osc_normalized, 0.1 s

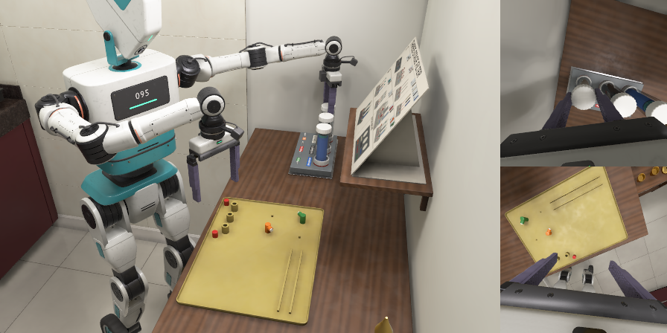R 508 -15 252, 0 0 -100, 0 -100 0, 128. L 319 743 182, 0 0 -100, 81 -59 0, 57. Base. Camera 1354 -687 985, -62 58 -53, 69 72 -1

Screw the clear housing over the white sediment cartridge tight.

[0.000, 0.000, 0.000, 0.000, 0.000, 0.000, -1.00, 0.001, -0.001, -0.002, 0.005, 0.005, -0.313, 0.21, 0.000, 0.000, 0.000]
